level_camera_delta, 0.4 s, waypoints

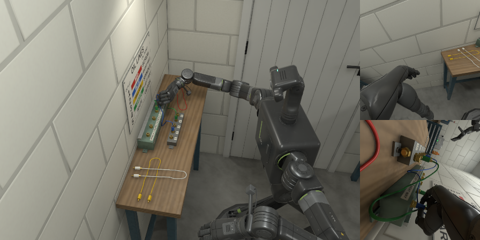R -129 1206 1436, -94 34 -9, 8 -6 -100, 0, tips 16 37 104, 18 58 109, 6 45 63, -10 42 56, -22 42 51. L 130 1040 567, -3 94 34, 100 0 8, 96, tips 15 12 123, 21 -106 124, 4 -106 125, -13 -107 122, -28 -104 102. Base. Camera 1296, 0 69 73, 100 0 0

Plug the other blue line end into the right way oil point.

R501498499501500501500t504514493i504483488m500499503r500500502l501499501 L500500500500500501500 B500500500
